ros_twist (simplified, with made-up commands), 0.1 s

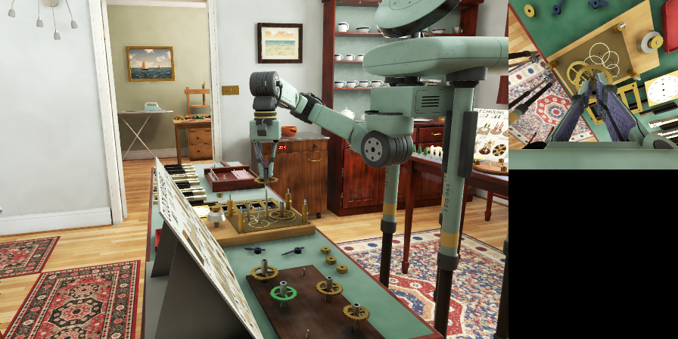R 577 -59 180, 0 0 -100, 92 -40 0, 10. Base. Camera 865 943 415, -24 -95 -22, -97 25 -2

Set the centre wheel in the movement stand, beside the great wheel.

twist: {linear: {x: -0.002, y: -0.003, z: -0.032}, angular: {x: 0.00, y: 0.00, z: 0.00}}
gripper: {position: 0.000}
cmd_vel: {linear: {x: 0.000, y: 0.000}, angular: {z: 0.00}}
